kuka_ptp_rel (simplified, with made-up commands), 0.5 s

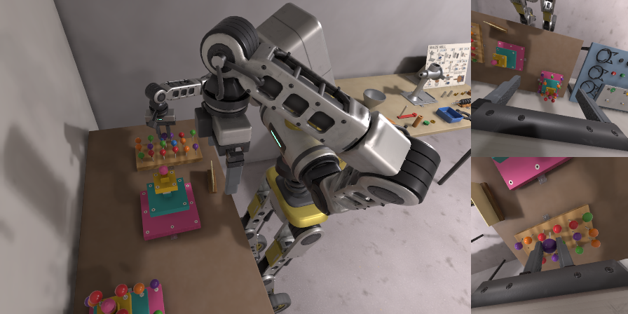R joints 46 61 -40 101 72 -106 130, 419 -362 192, -5 -4 -100, 98 -18 -4, 26. L joints 166 30 -130 78 148 -112 37, 345 209 606, 0 0 -100, 0 100 0, 110. Torso joints 464. Base. Camera 451 529 962, -27 -65 -71, -95 29 9

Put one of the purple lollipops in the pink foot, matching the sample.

R: PTP_REL {A1 16.92, A2 -20.98, A3 -10.95, A4 -27.81, A5 -7.71, A6 1.30, A7 -8.22}
R: GRIP(23.4)
L: PTP_REL {A1 0.00, A2 0.05, A3 -0.02, A4 0.11, A5 -0.02, A6 0.07, A7 0.02}
